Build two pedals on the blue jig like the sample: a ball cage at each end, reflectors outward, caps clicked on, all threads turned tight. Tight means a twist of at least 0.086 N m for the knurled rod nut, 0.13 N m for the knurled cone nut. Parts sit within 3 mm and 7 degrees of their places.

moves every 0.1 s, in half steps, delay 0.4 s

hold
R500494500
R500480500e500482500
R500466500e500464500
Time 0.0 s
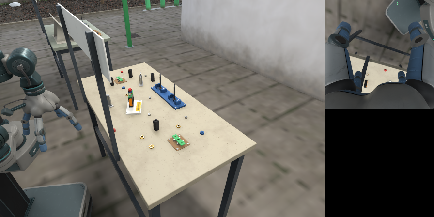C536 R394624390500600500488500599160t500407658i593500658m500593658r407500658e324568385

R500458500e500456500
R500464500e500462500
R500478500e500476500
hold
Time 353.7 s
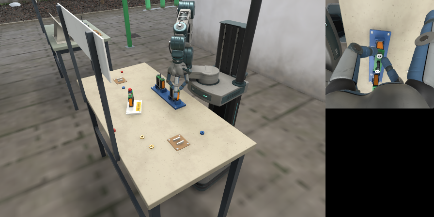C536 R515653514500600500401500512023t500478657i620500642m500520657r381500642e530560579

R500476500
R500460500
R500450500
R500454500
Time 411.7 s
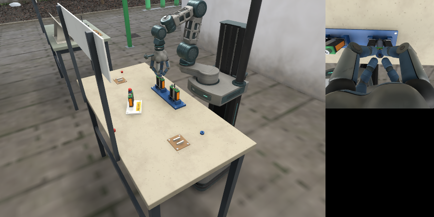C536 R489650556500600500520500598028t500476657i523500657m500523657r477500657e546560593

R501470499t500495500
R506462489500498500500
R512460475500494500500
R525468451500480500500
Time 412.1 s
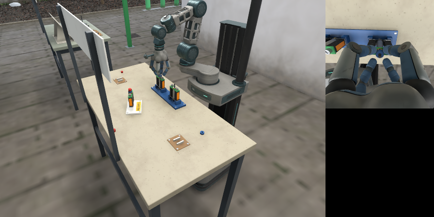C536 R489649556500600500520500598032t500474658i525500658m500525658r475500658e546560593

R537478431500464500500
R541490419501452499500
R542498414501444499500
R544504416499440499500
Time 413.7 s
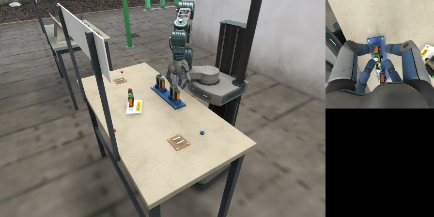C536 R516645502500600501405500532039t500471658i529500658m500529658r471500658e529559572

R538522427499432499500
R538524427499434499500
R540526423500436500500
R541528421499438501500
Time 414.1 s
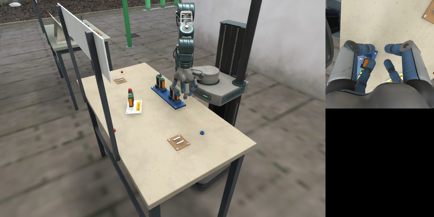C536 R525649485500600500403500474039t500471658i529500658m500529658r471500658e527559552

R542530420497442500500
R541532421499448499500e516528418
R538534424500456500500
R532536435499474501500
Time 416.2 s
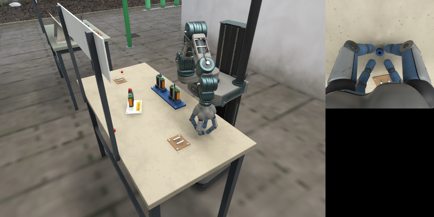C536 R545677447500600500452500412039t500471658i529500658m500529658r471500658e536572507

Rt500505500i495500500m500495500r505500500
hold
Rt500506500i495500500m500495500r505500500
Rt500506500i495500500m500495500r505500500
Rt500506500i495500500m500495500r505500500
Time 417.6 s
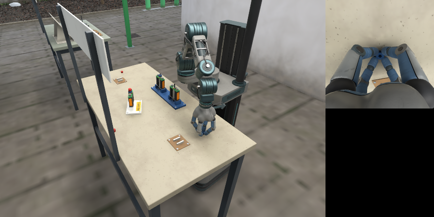C536 R545679447500600500452500412017t500483658i519500658m500519658r482500658e536573506

R499488501
R496472507500498500500
R490458521500486500500
R484452538500470500500
R475450552500452500500
R472452560501438501500
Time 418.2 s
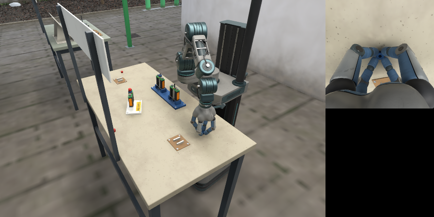C536 R544678447500600500453500412017t500483657i519500658m500519658r482500658e536573506

R472456563503432500500
R472460560501428499500
R471464559500424500500
R474466559501422501500
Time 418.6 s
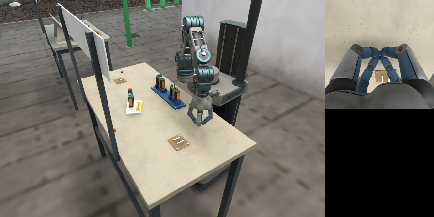C536 R540668456500600499478499402017t500483657i519500658m500519658r482500658e533567517

R475468558501422501500
R475470555503422500500
R474472556503422500500
R474472556501422501500
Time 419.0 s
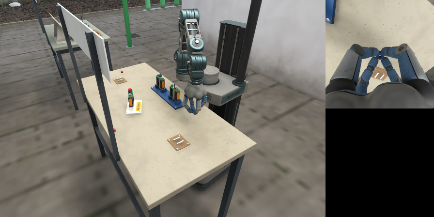C536 R534659469500600499532499405017t500483657i519500658m500519658r482500658e530562533

R472472558500422500500
R472472558500422500500
R472474560501424501500
R472474560501424501500
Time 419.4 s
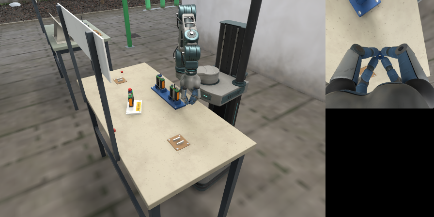C536 R529653482500600500579500439017t500483657i519500658m500519658r482500658e528560547

R471474565503426500500
R469476569503428500500
R469478569500434500500
R468480567500444500500
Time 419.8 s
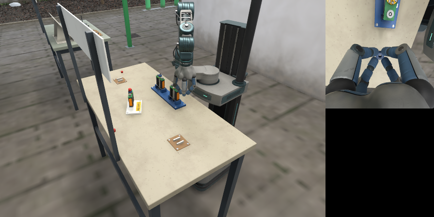C536 R523647495500600499600500492017t500483657i519500658m500519658r482500658e527559562

R469488563501462501500
R475498555501480501500
R482506536501492499500
R490512521t500503499
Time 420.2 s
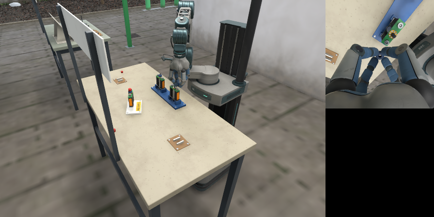C536 R517642509500600499591500541017t500483657i519500658m500519658r482500658e529559577

R496510507501500501500
hold
hold
hold
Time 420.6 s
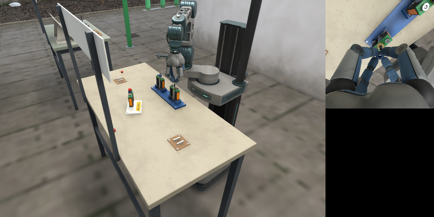C536 R512642520501600500584500554017t500483657i519500658m500519658r482500658e533560586

R500510500
R500518500
R499518499
R499518499
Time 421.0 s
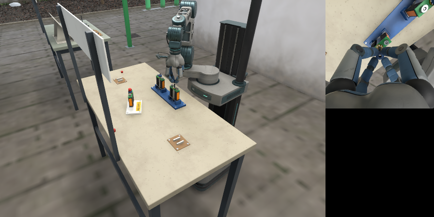C536 R511643520500600500584500554017t500483658i519500658m500519658r482500658e533560587

R500518500
R500516500
R500514500
R500514500
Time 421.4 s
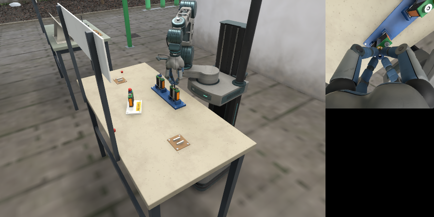C536 R511646520500600500584500554017t500483658i519500658m500519658r482500658e533560586

R500508500
hold
hold
R500502500500544500500t500504498i493501497m500493497r507501497
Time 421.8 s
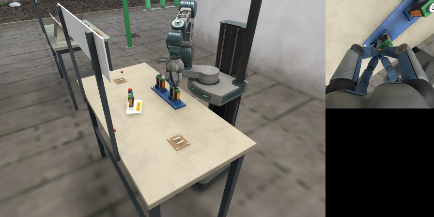C536 R511650520500600500584500554017t500483658i519500658m500519657r482500657e533560584

R500502500500590500500t500505498i491501496m500491496r509501496
R501500499500610500500t500506497i491501495
R501500499500610500500
R501502499500610500500
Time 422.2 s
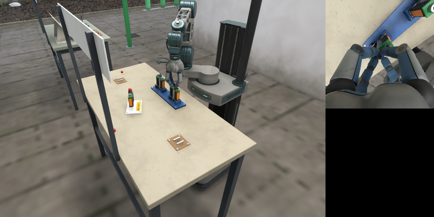C536 R511650520500600500590500543017t500483658i519500658m500519657r482500657e533560584

R501500499500610500500e497494500
R501500499500610500500
R501500499497610500500
R501500499499610499500
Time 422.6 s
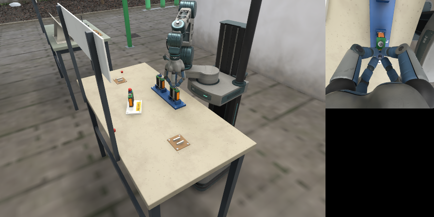C536 R511650520500600500593500464016t500483657i518500657m500518657r482500657e533560584

R501500499500610500500
R501500499500610500500
R501500499500610500500
R500500500499610499500
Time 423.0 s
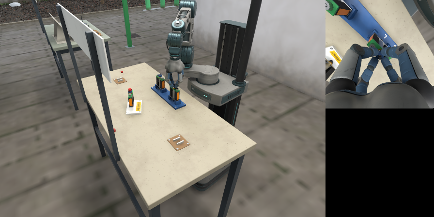C536 R511650520500600500537500407016t500483657i518500657m500518657r482500657e533560584

R499500499499610499500
R500500497500610500500
R500500497500612500500
R499500499500612500500
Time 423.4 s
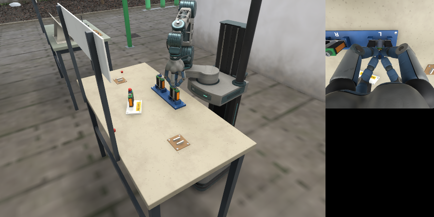C536 R511650520500600500457500410016t500483657i518500657m500518657r482500657e533560584

R500500500500610500500
R500500500500610500500
R499500499499610501500e497494500
R500500500499610501500
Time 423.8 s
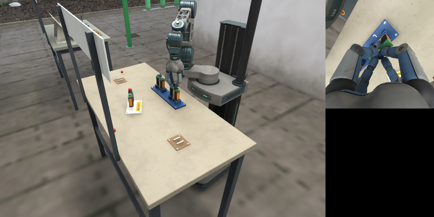C536 R511650520500600500408500461016t500483657i518500657m500518657r482500657e533560584

R500500500499610501500i493500497r510500495
R499500499499610499500
R500500500499610499500
R500500500500610500500
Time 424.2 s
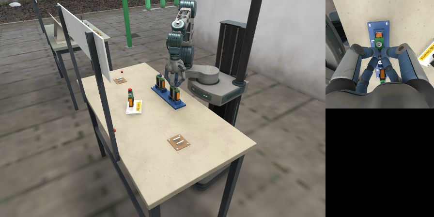C536 R511650520500600500408499540016t500483657i518500657m500518657r482500657e532560584

R500500500500602500500
R500500500500564500500
R500500500500524500500
hold
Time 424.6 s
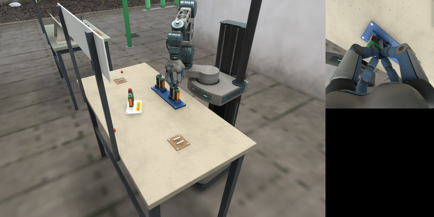C536 R511650520500600500467500594016t500483657i518500657m500518657r483500657e533560584

hold
R500496500t500504498i494500498m500493497r507500497
R500494500t500501499i498500499m500498499r502500499
R500494500t500499500i501500500m500501500r499500500
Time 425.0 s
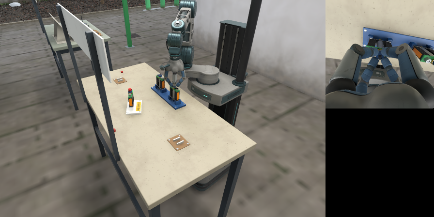C536 R511650520500600500506500600016t500483657i518500657m500518657r483500657e533560584

R500498500500492500500t500497500i503500500m500503500r497500500
R500500500500454500500
R500500500500412500500t500497500i501500500m500502500
R500500500500394500500
R500500500500390500500i500500501r499500500
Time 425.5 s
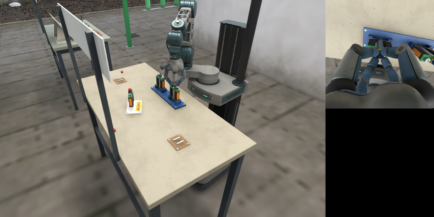C536 R511649520500600500505500600015t500483657i518500656m500518657r483500657e533560585

R500500500500390500500
R500500500500390500500
R500500500500390500500i501500500
R500500500500390500500
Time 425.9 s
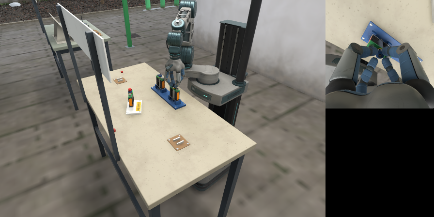C536 R511649520500600500454500589022t500480657i520500657m500520657r480500657e533560585

R500500500500390500500
R500500500501390501500
R500500500501390501500
R500500500500390500500
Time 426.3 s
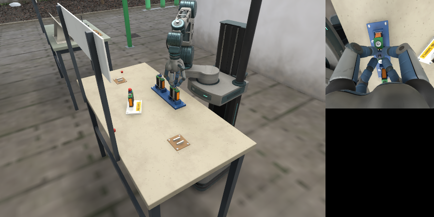C536 R511649520500600500401500516022t500479657i521500658m500520657r480500657e533560585

R500500500500390500500
R500500500500390500500
R500500500500390500500
R500500500500390500500
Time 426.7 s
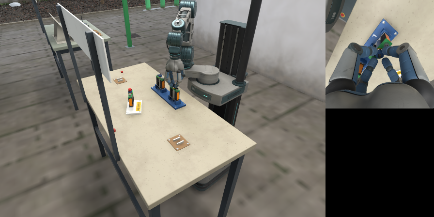C536 R511649520500600500415500447022t500479657i521500657m500520657r480500657e533560585

R500500500501390501500
R500500500501390501500
R500500500500390500500
R500500500500390500500
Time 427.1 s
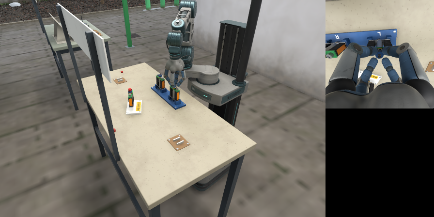C536 R511649520500600500491500400022t500479657i521500657m500520657r480500657e533560585

R500500500500390500500
R501500499500390500500
R500500500500390500500
R500500500500390500500
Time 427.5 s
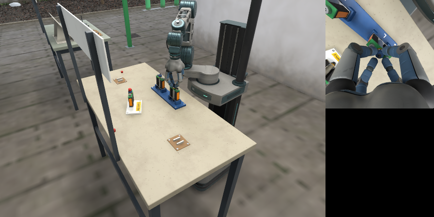C536 R511649520500600500567500425022t500479657i521500657m500520657r480500657e533560585

R500500500500390500500
R500500500500390500500
R500500500499390501500
R500500500499396501500
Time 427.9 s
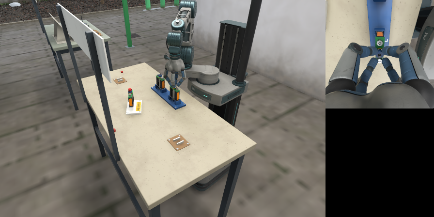C536 R511649520500600500600500498022t500479657i521500657m500520657r480500657e533560584

R500498500500434500500
hold
hold
hold
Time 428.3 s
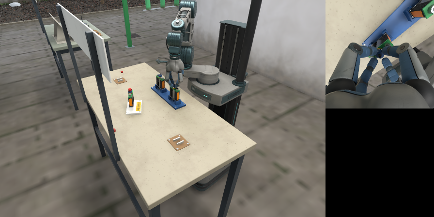C536 R511649520500600500577500564022t500479657i521500657m500520657r480500657e533560584

Rt500504500i495500500m500496500r504500500
R499500501
Ri495500500m500496500
R500500500500502500500t500504500m500496500r504500500
Rt500504500i500500499m500496500r499500500
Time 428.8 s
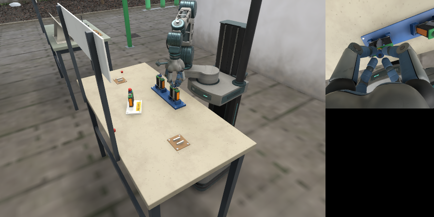C536 R511649520500600500555500583022t500479657i521500657m500520657r480500657e533560584

R500502500500510500500t500499500i498500499m500499500r501500500
R500502500500546500500t500503498i490500495m500492496r508500496
R500502500500586500500i490500496r508500496
R500502500500608500500t500505498i492500497r507500497
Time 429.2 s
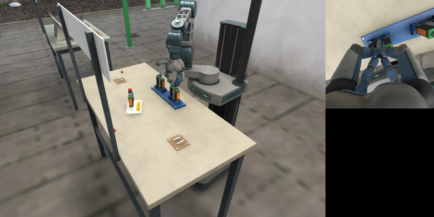C536 R511649520500600500556500583014t500483657i517500658m500517657r483500657e533560585

R500502500500612500500i495500498r505500498
R500504500500612500500t500503499i495500498m500495498r505500498
R500504500500612500500t500503498i494500497m500494497r506500497e496496496
R500504500500610500500t500503498i492500496m500493496r507500496
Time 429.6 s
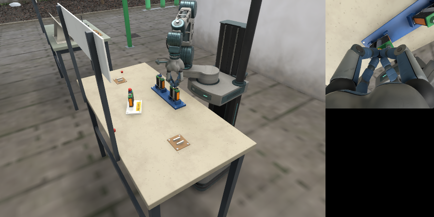C536 R511649520500600500579500561009t500485656i512500655m500513656r487500656e533560585

R500504500500610500500t500504498i491500496m500492496r508500496
R499504499501612499500i490500495m500491495r510500495
R499502499500612500500t500504498i489500494m500490494r511500494
R500504500500612500500t500505497i488500493m500489493r512500493
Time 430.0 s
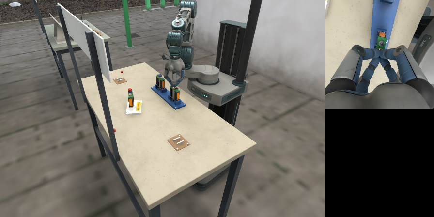C536 R511649520500600500599500483004t500488655i511500655m500511655r488500655e533560585

R500504500500612500500t500506497i486500492m500488493r513500492
R500502500500612500500t500507496m500487492r514500492
R500502500500612500500t500508496i485500491m500485492r515500492
R499502501500612500500i484500491m500485491r516500491
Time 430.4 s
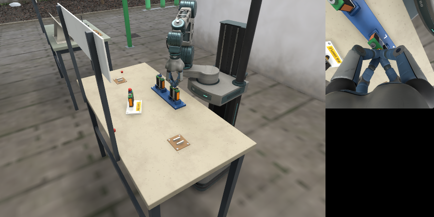C536 R511649520500600500555500417003t500489655i511500655m500511655r488500655e533560585

R499502501500610500500
R499502501500610500500i484500490
R499502501500612500500e499494501
R500502500500612500500
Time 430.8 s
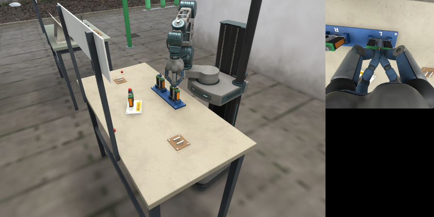C536 R511649520500600500466500406003t500489655i511500655m500511655r488500655e533560585

R500502500499610501500
R500502500500610500500
R500502500500610500500
R501502501500610500500
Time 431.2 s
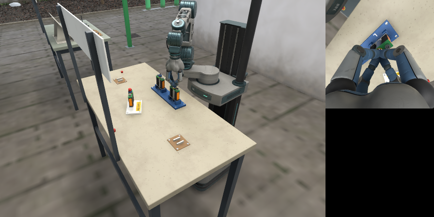C536 R511649520500600500408500461003t500489655i511500655m500511655r488500655e533560584

R501502501499610501500
R501502501499610501500
R500502500500610500500
R500502500500610500500
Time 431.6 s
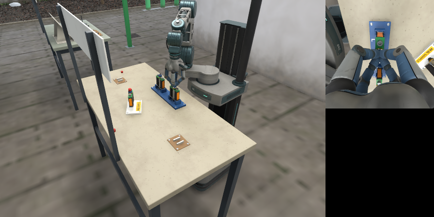C536 R511649520500600501405500531003t500489655i511500655m500511655r488500655e533560584

R500502500500604500500
R500502500500566500500
hold
hold
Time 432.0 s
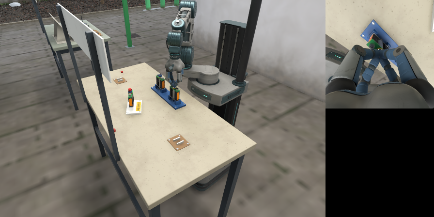C536 R511649520500600500458500591003t500489655i511500655m500511655r488500655e533560585

hold
Rt500507496i486500492m500487492r514500492
R500504500t500500499i495500497m500496497r505500497
Rt500493502i506500501m500506501r495500501
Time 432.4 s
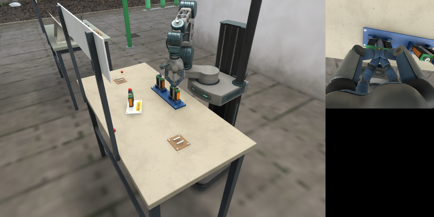C536 R511649520500600500506500600003t500489655i511500655m500511655r488500655e533560585

R500504500500490500500t500491502i510500502m500510502r491500502
R501504499500452500500t500490503i511500503m500511503r490500503
R500502500500412500500t500495502i511500503m500507502r490500503
R500500500500392500500i504500501m500502501
R500500500500390500500i501500500r499500500
R500500500500390500500t500501500i498500500
R500500500500390500500r502500500
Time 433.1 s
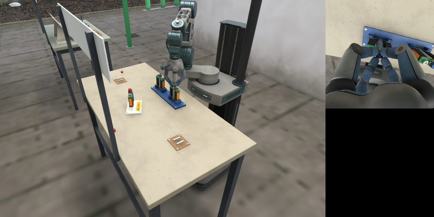C536 R511650520500600500492500600019t500480657i518500657m500519656r482500656e533560584

R500500500500390500500i499500500
R500500500500390500500r501500500
R500500500500390500500
R500500500500390500500
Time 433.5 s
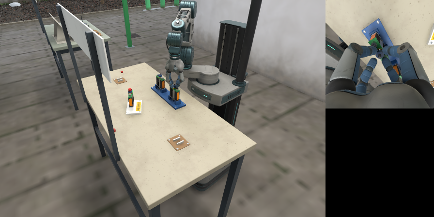C536 R511650520500600500422500563023t500479658i522500658m500521657r478500658e533560584

R500500500500390500500
R500500500500390500500
R500500500500390500500
R500500500501390501500
